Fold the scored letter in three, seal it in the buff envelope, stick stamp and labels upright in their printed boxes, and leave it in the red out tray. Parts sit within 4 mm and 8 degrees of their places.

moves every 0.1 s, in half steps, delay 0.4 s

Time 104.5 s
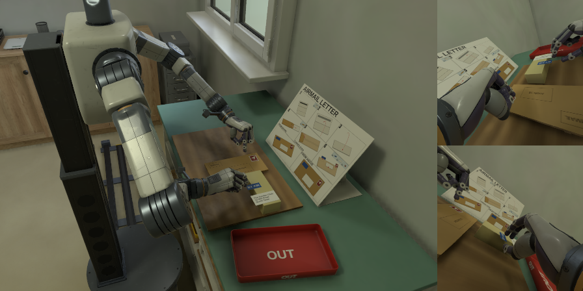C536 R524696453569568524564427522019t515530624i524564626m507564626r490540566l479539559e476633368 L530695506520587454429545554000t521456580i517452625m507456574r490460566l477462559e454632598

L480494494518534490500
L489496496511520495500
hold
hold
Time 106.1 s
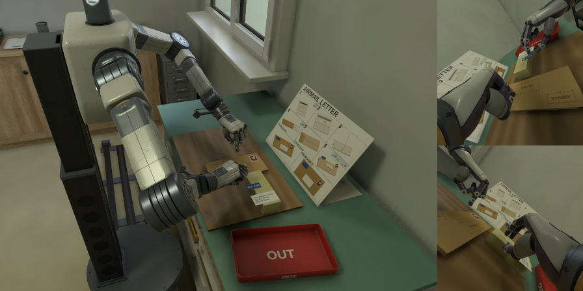C536 R524692462553576538554435553019t515530624i524564626m507564626r490540566l479539559e480622364 L524694505528592474433538563000t521456580i517452625m507456574r490460566l477462559e453632599

R524500546490464507500 L503502501501460497500
R519500540492470508500e538502527 L504502500501466497500e487538460
R520504537492472506500 L504504498499466498500
R521506539492474506500 L504504500499466498500
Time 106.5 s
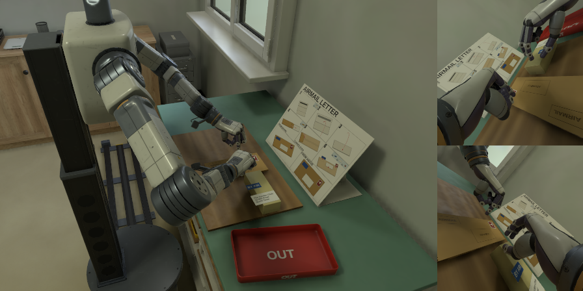C536 R529692474535582544537444574019t515530624i524564626m507564626r490540566l479539559e485621367 L525695506536592484416540537000t521456580i517452625m507456574r490460566l477462559e443647593

R519508540492474506500 L503506501499466498500
R521508543492470506500e596434580 L503504501501466497500
R523510549490466507500e596432600 L504506500500464500500
R528514553486460508500e597426628 L504508500500458500500
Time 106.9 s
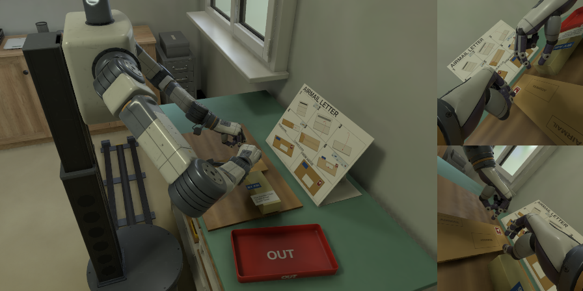C536 R533692482523586545523450584019t515530624i524564626m507564626r490540566l479539559e493621373 L526696506540591493410541516000t521456580i517452625m507456574r490460566l477462559e439656585

R530514554486460508500e581438637 L506512499499454498500e504528429
R530516554485460506500e561456635 L504518498501458497500
R526518554486462508500e541484624 L504526500501470497500
R519518544490468507500 L500532500500484500500
